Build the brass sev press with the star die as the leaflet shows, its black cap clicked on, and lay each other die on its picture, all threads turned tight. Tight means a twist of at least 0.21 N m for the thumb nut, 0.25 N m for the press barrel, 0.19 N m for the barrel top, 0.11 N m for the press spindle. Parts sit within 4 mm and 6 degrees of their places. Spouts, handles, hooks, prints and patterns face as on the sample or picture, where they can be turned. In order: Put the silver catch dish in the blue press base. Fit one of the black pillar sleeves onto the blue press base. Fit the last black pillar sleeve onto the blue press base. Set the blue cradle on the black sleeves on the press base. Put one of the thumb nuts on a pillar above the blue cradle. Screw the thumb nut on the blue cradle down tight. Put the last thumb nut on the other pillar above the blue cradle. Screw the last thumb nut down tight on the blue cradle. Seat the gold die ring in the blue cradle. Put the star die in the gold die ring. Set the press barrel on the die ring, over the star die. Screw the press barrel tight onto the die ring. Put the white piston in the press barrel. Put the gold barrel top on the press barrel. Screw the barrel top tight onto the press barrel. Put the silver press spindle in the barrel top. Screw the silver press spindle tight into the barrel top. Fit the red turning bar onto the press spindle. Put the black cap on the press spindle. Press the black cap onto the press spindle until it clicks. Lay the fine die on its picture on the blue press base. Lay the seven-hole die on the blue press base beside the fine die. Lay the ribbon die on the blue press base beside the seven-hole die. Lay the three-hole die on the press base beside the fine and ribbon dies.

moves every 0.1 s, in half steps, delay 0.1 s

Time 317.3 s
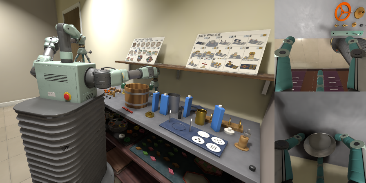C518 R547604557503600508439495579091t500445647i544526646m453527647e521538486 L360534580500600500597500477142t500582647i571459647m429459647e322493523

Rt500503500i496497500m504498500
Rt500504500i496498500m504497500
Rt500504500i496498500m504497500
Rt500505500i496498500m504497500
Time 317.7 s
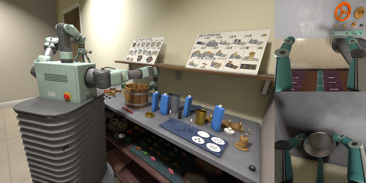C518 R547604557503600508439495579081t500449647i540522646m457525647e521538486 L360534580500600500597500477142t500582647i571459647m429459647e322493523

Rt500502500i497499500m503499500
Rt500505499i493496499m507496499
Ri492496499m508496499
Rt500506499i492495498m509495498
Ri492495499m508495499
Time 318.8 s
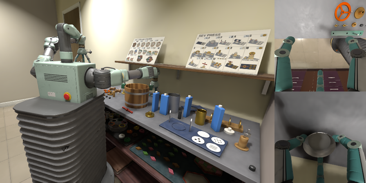C518 R547604557503600508439495579077t500452646i538522647m459524647e521538486 L360534580500600500597500477142t500582647i571459647m429459647e322493523

R508488500525500492500
R508488500529498492500
R509486502531498491500
R509486502530498489500
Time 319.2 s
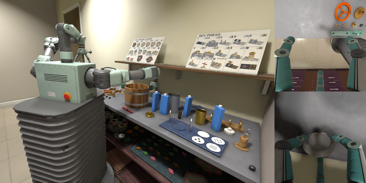C518 R549603558508597522438487578077t500452646i538522647m459524647e527537477 L360534580500600500597500477142t500582647i571459647m429459647e321493523

R510484500531500491500
R510482500533498491500
R514478497539498489500
R515474495543498488500
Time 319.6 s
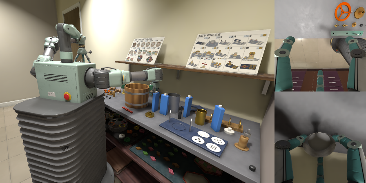C518 R551601559513591540437477574077t500452646i538522647m459524647e534538467 L360534580500600500597500477142t500582647i571459647m429459647e322493523

R518468488545498490500
R520458477547496492500
R522442450543496492500
R519428422536494494500
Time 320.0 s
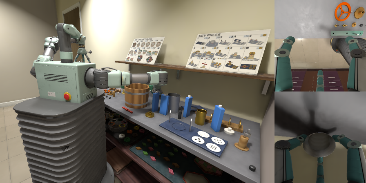C518 R555595558518576563434462565077t500452646i538522647m459524647e540542452 L360534580500600500597500477142t500582647i571459647m429459647e322493523

R516424396521492495500
R511428383509490496500
R508436377499488496500i491496498
R507438375493488495500
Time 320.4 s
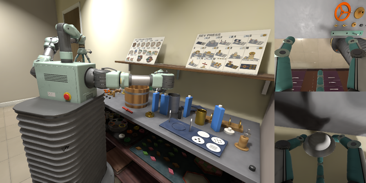C518 R558582540517567573430456556077t500452646i538522647m459524647e544541430 L360534580500600500597500477142t500582647i571459647m429459647e322493523

R507440375487486497500
R509438375483486498500
R509440373481484498500
R509442373479484498500
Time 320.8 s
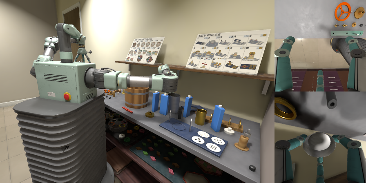C518 R559573519513571569425462554076t500452646i538522646m459524647e543540411 L360534580500600500597500477142t500582647i571459647m429459647e322493523

R508444371478484501500e488508439
R508446371478484501500e486510448
R506450370476486503500e484510456
R505456368476486503500e487508458
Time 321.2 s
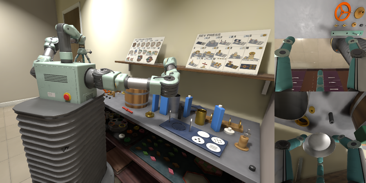C518 R561564496507579561420469551076t500452646i537522646m459524647e541542398 L360534580500600500597500477142t500582647i571459647m429459647e322493523

R505464368474486504500
R507472365474486504500
R507482365474488502500
R506492363474488502500
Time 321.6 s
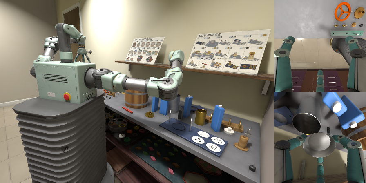C518 R562558473502587549416474548076t500452646i537522646m459524647e538543389 L360534580500600500597500477142t500582647i571459647m429459647e322493523

R506504363474488502500e470484441
R507516365473488500500i492496499m509497499e466480438
R509528367473488500500e461480435
R508536369473488498500e457476434
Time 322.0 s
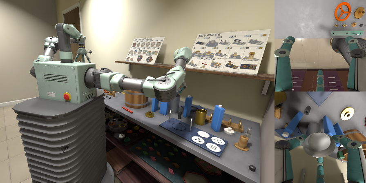C518 R564560449499594535413481546076t500452646i538522646m459524647e532540379 L360534580500600500597500477142t500582647i571459647m429459647e322493523

R508542371473488498500e456478438
R507544375475488497500
R509544383475490499500
R507540394479492498500
